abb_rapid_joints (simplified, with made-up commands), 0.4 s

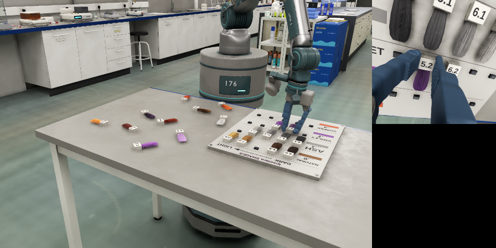R joints -18 53 97 -8 33 -125, 570 153 27, -3 -9 -100, -50 -86 9, 25. Torso joints 264. Base. Camera 1616 -144 478, -92 -6 -39, -6 100 0
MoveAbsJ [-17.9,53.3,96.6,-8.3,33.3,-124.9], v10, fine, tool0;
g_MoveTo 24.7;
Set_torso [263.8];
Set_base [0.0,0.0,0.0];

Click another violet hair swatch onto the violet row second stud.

MoveAbsJ [-17.9,54.7,95.9,-8.4,32.6,-124.7], v20, fine, tool0;
g_MoveTo 0.0;
